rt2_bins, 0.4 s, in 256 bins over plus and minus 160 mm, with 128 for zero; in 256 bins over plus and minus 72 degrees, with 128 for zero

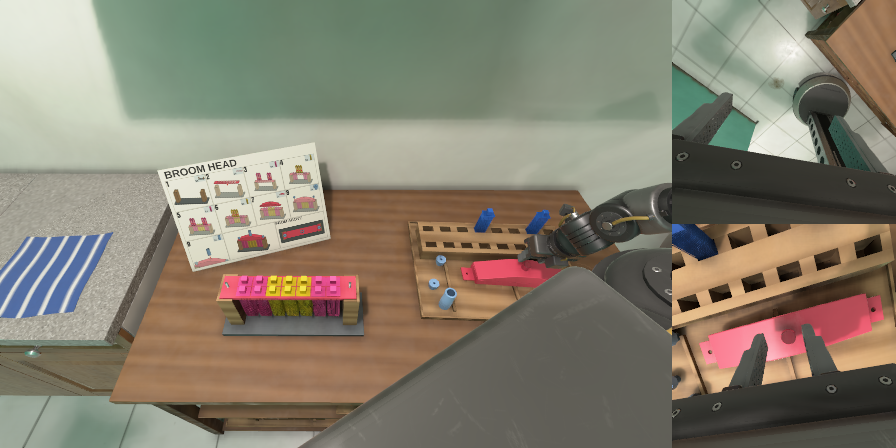R 268 -716 112, 28 -20 -94, -57 -82 0, 40. L 420 473 479, 0 0 -100, 0 -100 0, 110. Base. Head -30 50. Camera 118 -39 809, 56 -32 -77, -50 -87 0

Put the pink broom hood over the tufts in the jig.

0 128 128 125 128 128 128 162 128 128 128 128 128 128 0 128 128 128 128 128
